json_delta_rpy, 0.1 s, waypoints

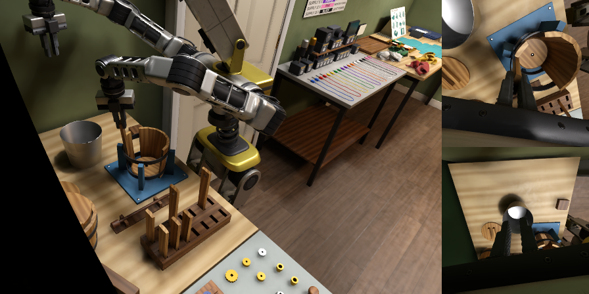R 482 -381 391, 0 0 -100, -96 -28 0, 16. L 369 -121 226, -9 6 -99, -83 54 11, 9. Base. Camera 706 707 864, -55 -55 -62, -78 61 14

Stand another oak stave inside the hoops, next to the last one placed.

{"right": {"position": {"x": -0.8, "y": 0.5, "z": 0.2}, "rotation": {"roll": 0.1, "pitch": 0.1, "yaw": 0.2}}, "left": {"position": {"x": -3.2, "y": 1.8, "z": -43.8}, "rotation": {"roll": 0.0, "pitch": -0.1, "yaw": 0.0}, "grip": 0.00}, "base": {"forward": 0.6, "left": 0.0, "turn_left": 0.0}}
